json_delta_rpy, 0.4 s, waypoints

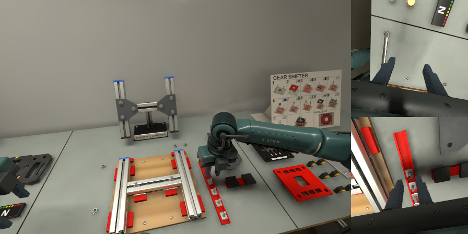R 396 -199 917, 0 0 -100, 0 -100 0, 26. L 349 336 992, 0 0 -100, 100 0 0, 58. Base. Camera 115 -16 1382, 79 -15 -59, -18 -98 0

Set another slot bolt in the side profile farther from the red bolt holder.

{"right": {"position": {"x": -0.3, "y": -0.2, "z": -34.9}, "rotation": {"roll": -0.1, "pitch": 0.1, "yaw": 0.0}}, "left": {"position": {"x": 0.0, "y": -0.1, "z": 0.2}}}
